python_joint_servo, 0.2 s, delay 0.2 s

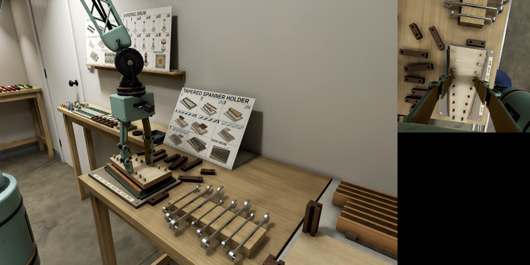R joints 29 20 136 -1 23 -119, 462 -247 87, 0 -1 -100, -100 -1 0, 73. Torso joints 86. Base. Camera 12 -930 481, 70 62 -34, 66 -75 -1
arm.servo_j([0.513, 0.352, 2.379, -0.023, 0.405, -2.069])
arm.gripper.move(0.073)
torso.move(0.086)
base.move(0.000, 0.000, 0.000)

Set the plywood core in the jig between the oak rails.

arm.servo_j([0.505, 0.378, 2.397, -0.024, 0.361, -2.059])
arm.gripper.move(0.063)
